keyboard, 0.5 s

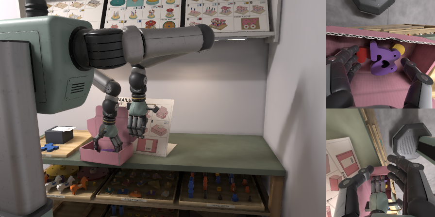R -108 343 1110, -1 100 8, -39 7 -92, 30, tips 0 -25 145, 23 23 147, 0 23 147, -23 23 147. L -285 466 1210, -16 99 7, -95 -17 27, 99, tips 0 56 145, 23 -55 147, 0 -60 146, -23 -55 147. Base. Camera 508, 0 21 98, 100 2 0

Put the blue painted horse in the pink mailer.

R> d1 L> a23 r68 w5 k2 e2 l3 x6 middle 0 6 1
